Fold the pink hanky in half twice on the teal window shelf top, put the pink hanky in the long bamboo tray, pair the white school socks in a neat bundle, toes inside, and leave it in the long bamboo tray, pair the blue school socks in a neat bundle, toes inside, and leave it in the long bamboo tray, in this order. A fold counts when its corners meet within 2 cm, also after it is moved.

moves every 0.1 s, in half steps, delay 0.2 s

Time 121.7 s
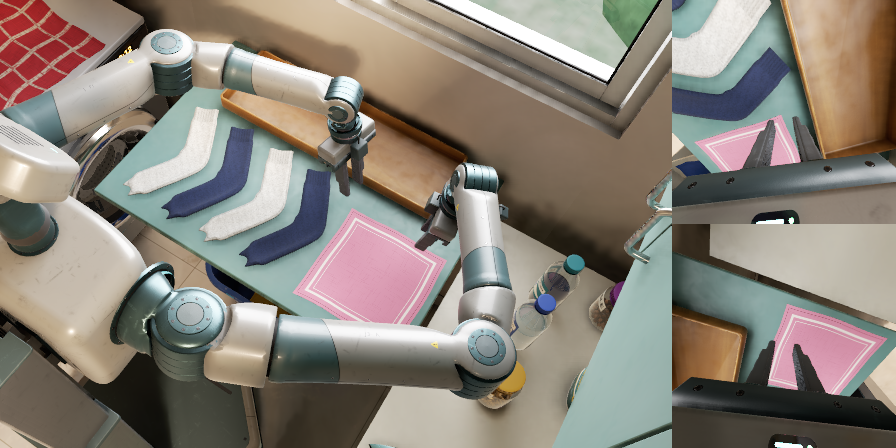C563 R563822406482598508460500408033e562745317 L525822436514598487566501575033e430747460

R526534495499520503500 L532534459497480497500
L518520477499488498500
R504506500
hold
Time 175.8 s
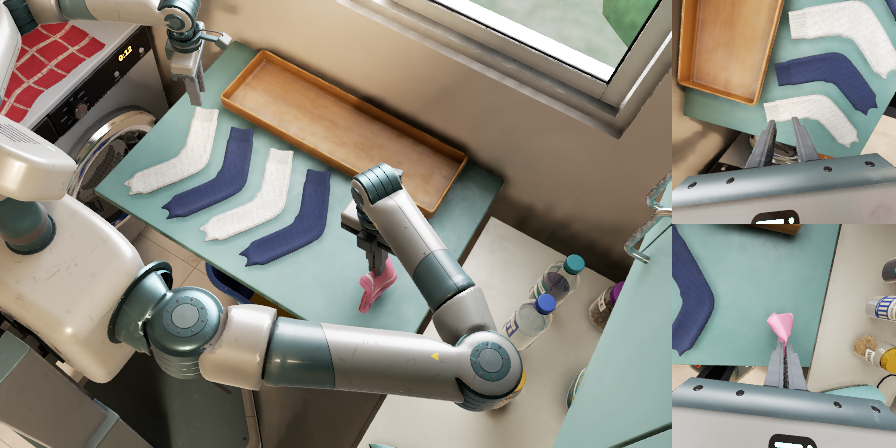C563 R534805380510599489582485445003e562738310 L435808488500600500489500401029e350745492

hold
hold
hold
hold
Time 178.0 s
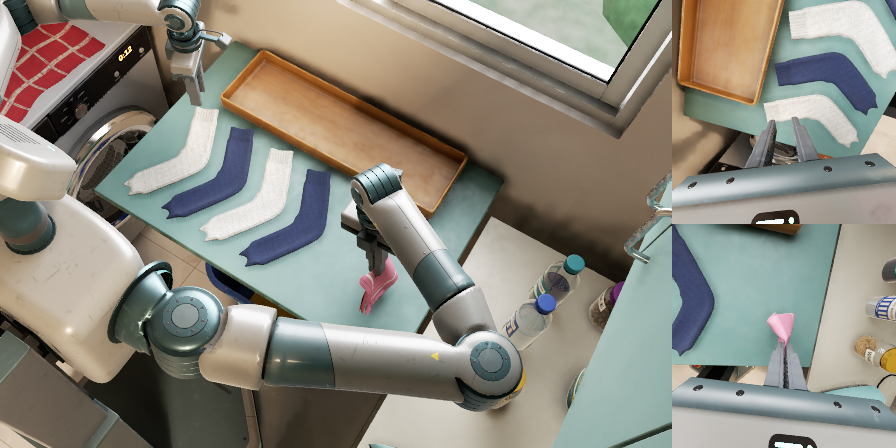C563 R534805380510599489582485445003e562738310 L435808489500600500489500401029e350745492

R545470581494496492500e505484585
R559464601492494488500
R566462613492494488500
R569468618495496489500
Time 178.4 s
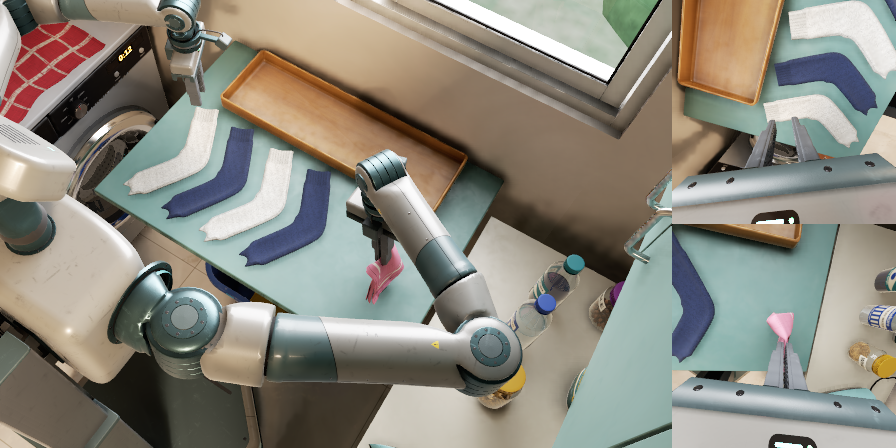C563 R540802389513598487582482446003e563736321 L435808488500600500489500401029e350745492

R570476622496496491500
R573486623
R574492625
R574496625
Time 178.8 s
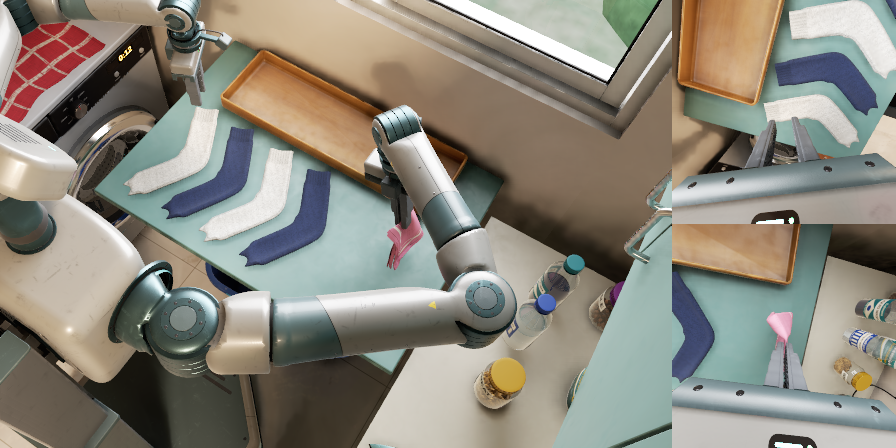C563 R551797408518597484583476449003e561734339 L435808489500600500489500401029e350745492

R574498625
R574500625
R568504623
R551520618
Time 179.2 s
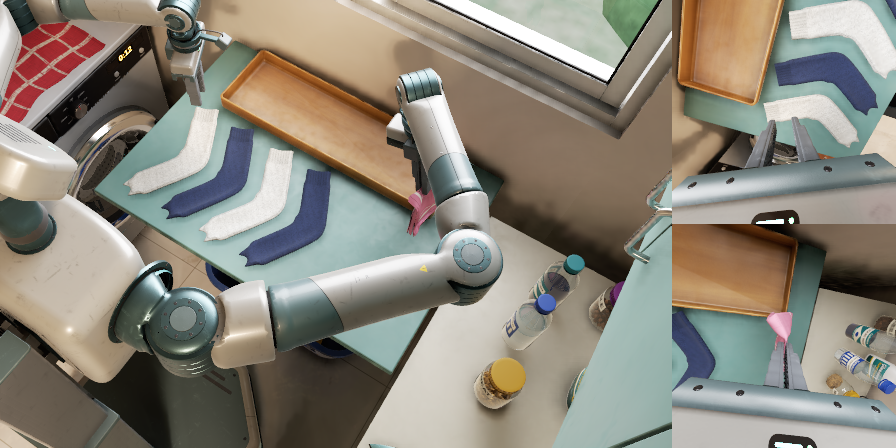C563 R561797425518597483583476450003e558734352 L435808489500600500489500401029e350745492

R529536608503500497500
R491552596
R458560587
R424556580
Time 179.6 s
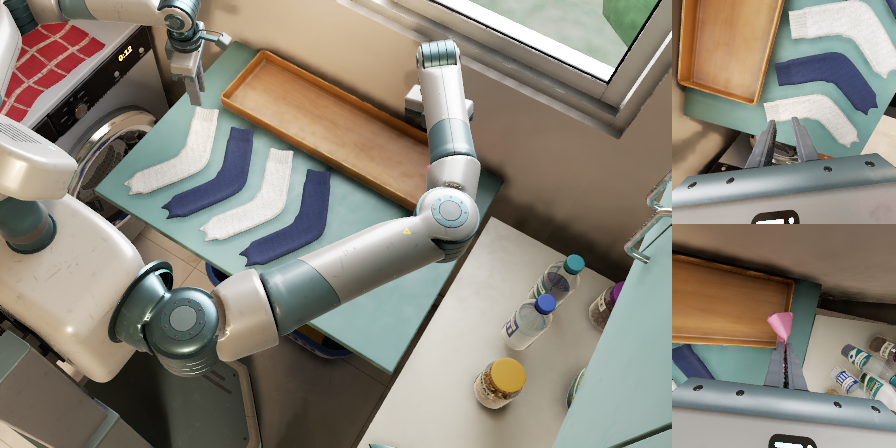C563 R570800446518597483583476449003e549736374 L435808489500600500489500401029e350745492

R400546576
R386534573
R379528572
R377526573
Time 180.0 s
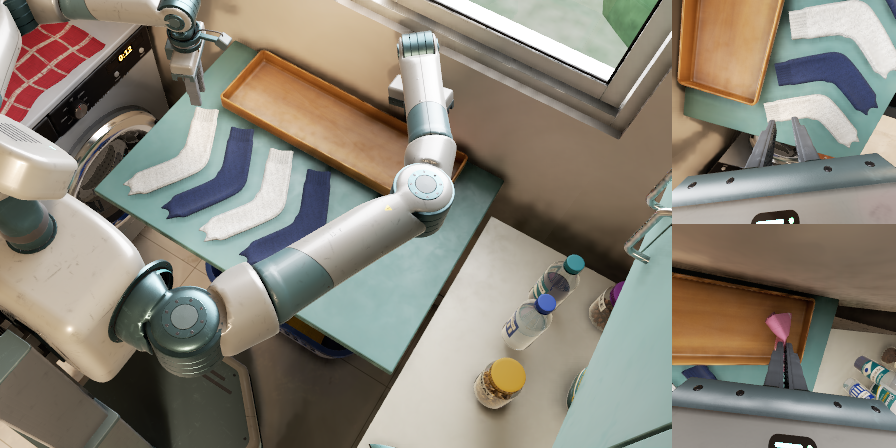C563 R561808458519597484583475449003e543739383 L435808489500600500489500401029e350745492

R377524573
R381528571
R385534567
R396544560
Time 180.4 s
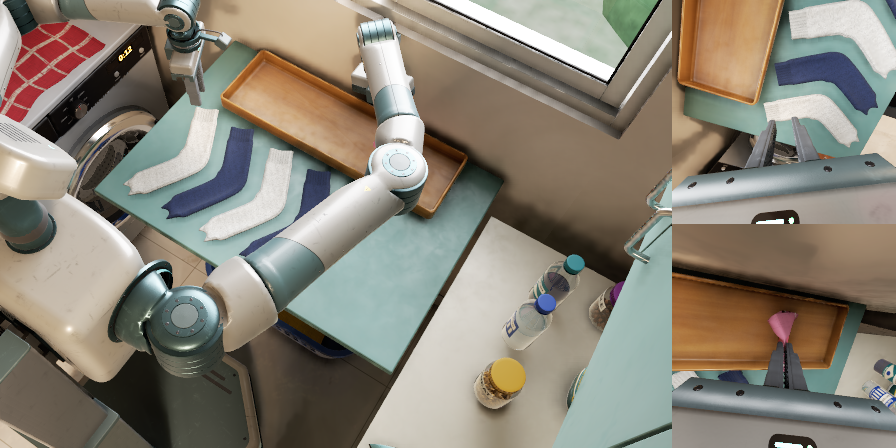C563 R540813471519597484582475449003e530743398 L435808489500600500489500401029e350745492

R406554553
R419562545
R430564540
R442564533
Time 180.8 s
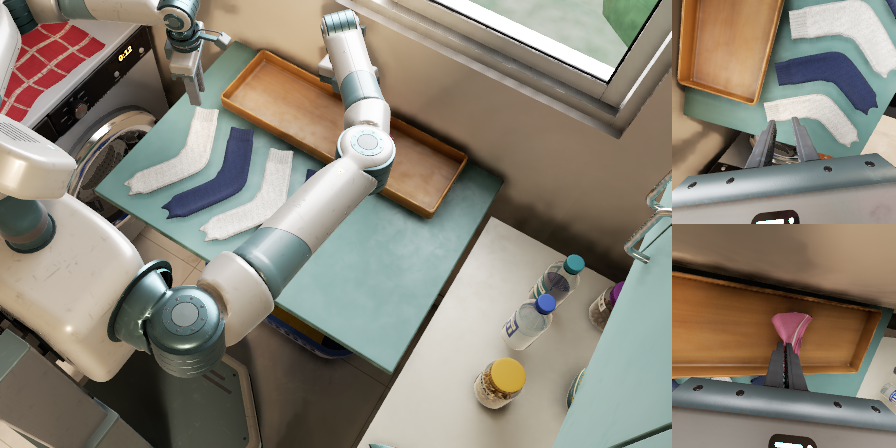C563 R524821481519597484582475449003e518747408 L435808489500600500489500401029e350745492

R451558527
R464546518
R474532511500500500510
R484516507502500499505
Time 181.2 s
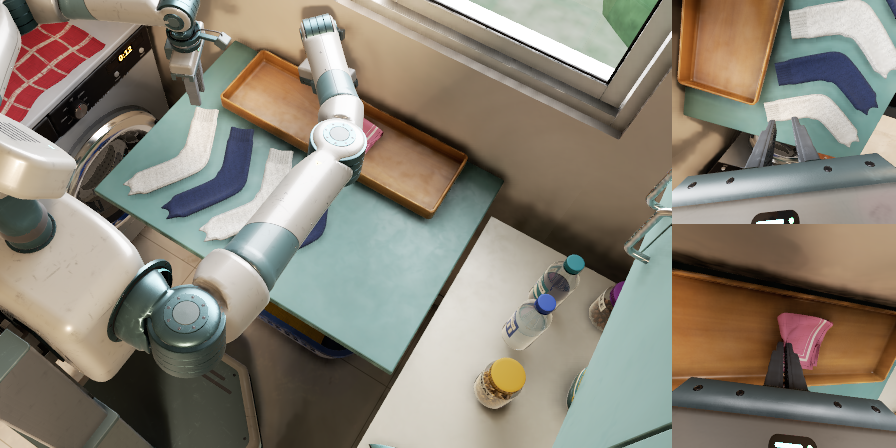C563 R515831487519597484583475449003e507753414 L435808489500600500489500401029e350745492

R486506504502500499513
R486498504
R483492506500500500517
R478488510
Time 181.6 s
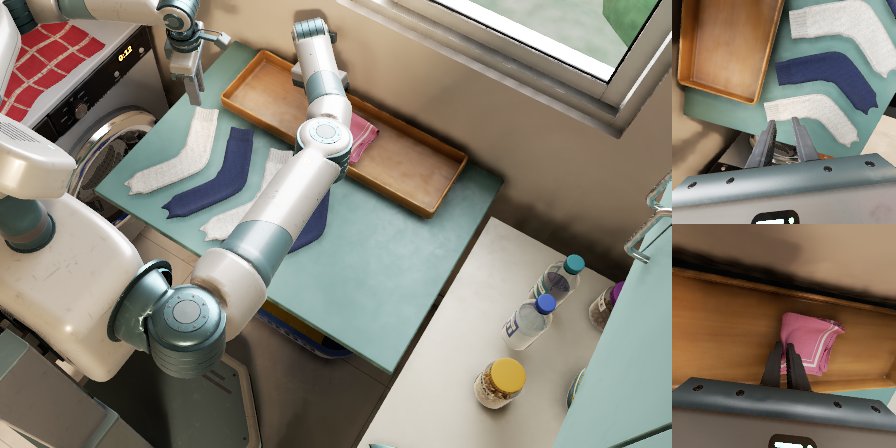C563 R512834489520597484582475449022e504754415 L435808489500600500489500401029e350745492

R474482511500500500506
R472474510
R470464507
R471450498
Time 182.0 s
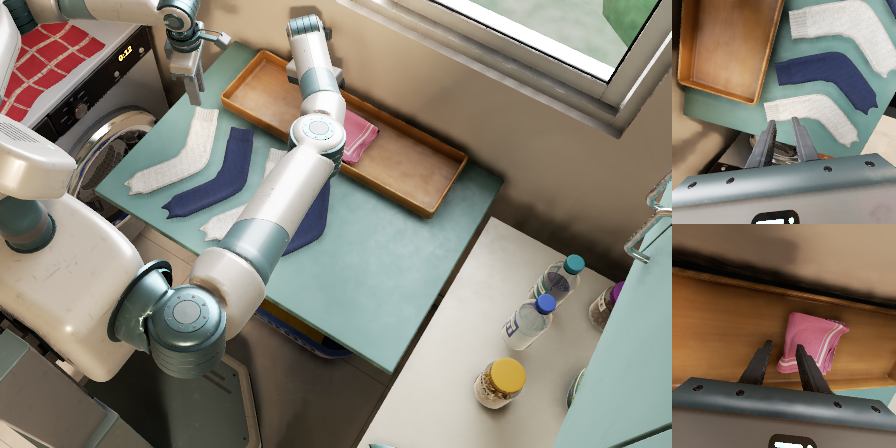C563 R508833491520597484582475449045e500753418 L435808489500600500489500401029e350745492

R472442491
R475442487
R480452485
R486468489
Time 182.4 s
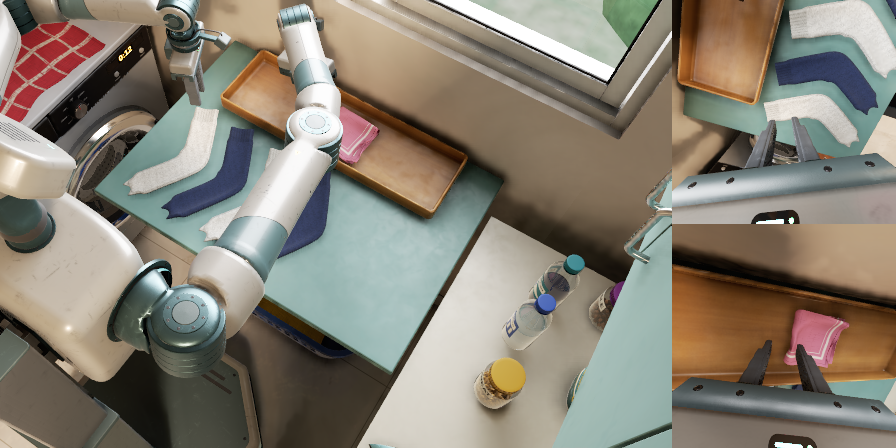C563 R504826492520597484582475449045e501750418 L435808489500600500489500401029e350745492

hold
hold
hold
hold
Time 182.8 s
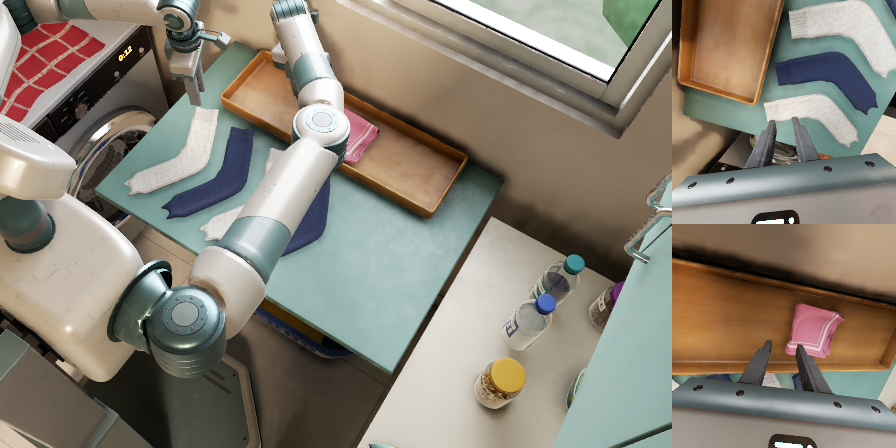C563 R501821491520597484582475449045e503747417 L435808489500600500489500401029e350745492

hold
hold
R501498493
R503498492
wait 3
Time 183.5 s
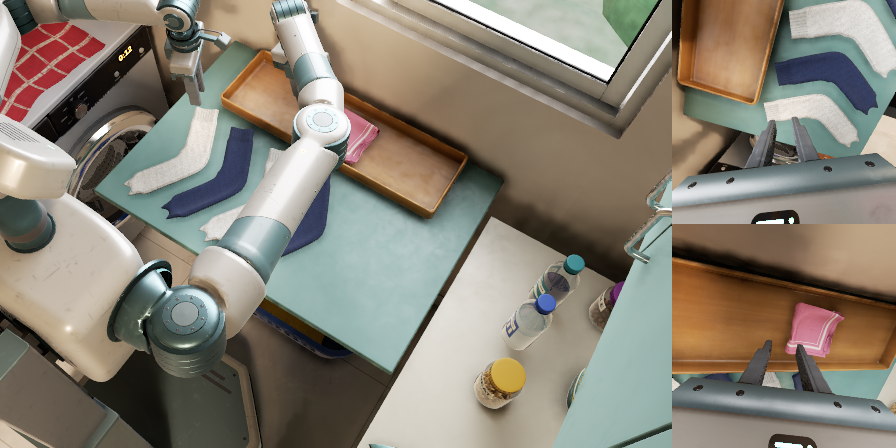C563 R502821490520597484582475449045e504747417 L435808489500600500489500401029e350745492

hold
R505504491504502505494
R512510483509504509474
R524524470514506516500
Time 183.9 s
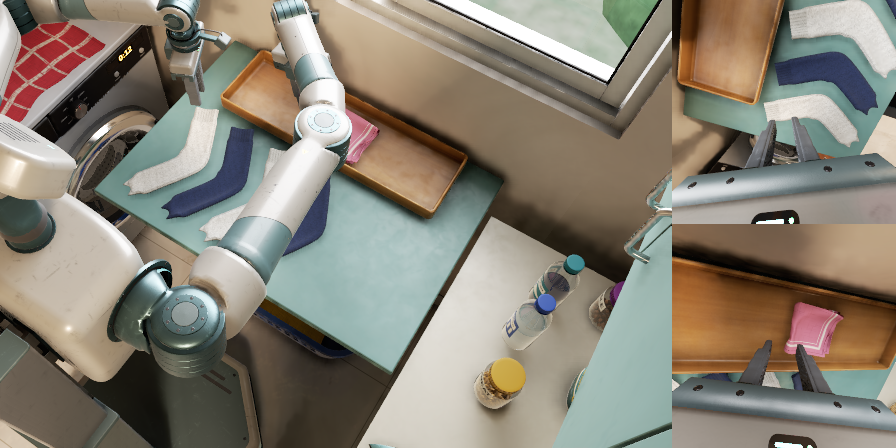C563 R502821490520597484582475449043e504747417 L435808489500600500489500401029e350745492

R530534460519510522489
R534544454521512523500
R531548457521512523500
R523548468517508519500
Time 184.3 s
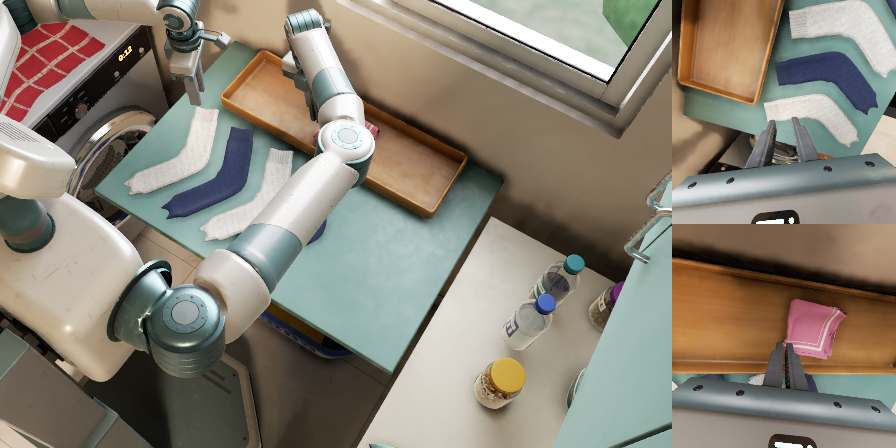C563 R505825486511599491582486445006e514749410 L435808489500600500489500401029e350745492

R514542478
R508532488505502506500
R502522495502502504504
R497512499501502502504
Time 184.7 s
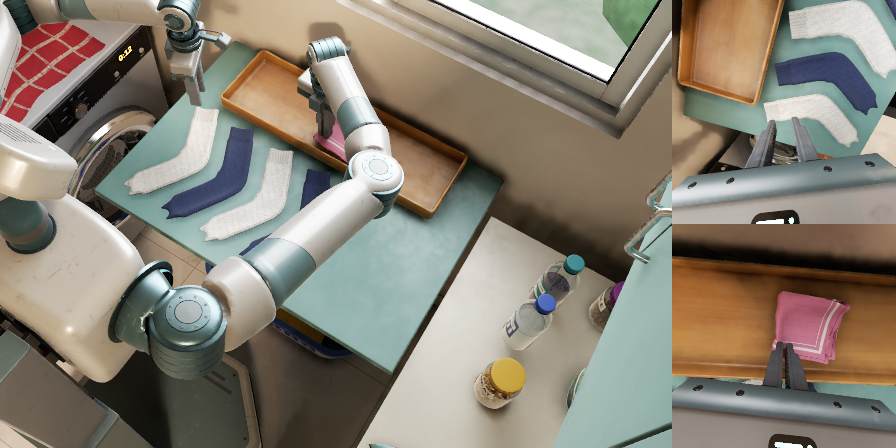C563 R509832481502600499580498440006e526756399 L435808489500600500489500401029e350745492

R492506501
R488500503500500500496
R486498504
R491498504500500500506
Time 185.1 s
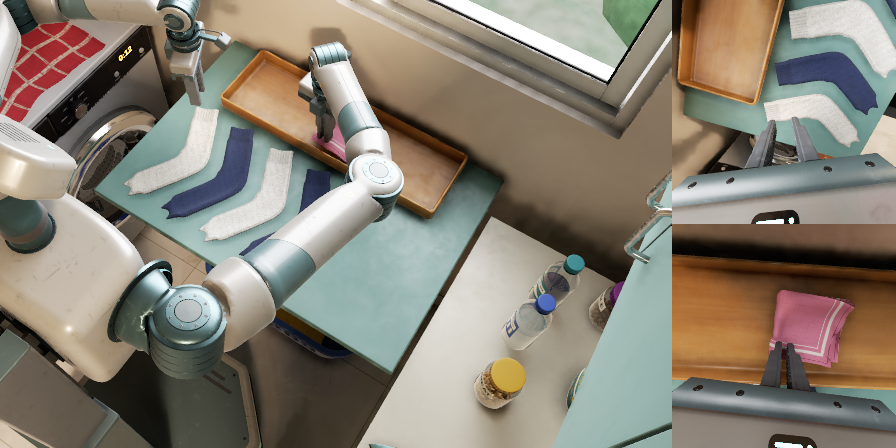C563 R509835481501600500580499440006e527758398 L435808489500600500489500401029e350745492

hold
R497498499
hold
hold
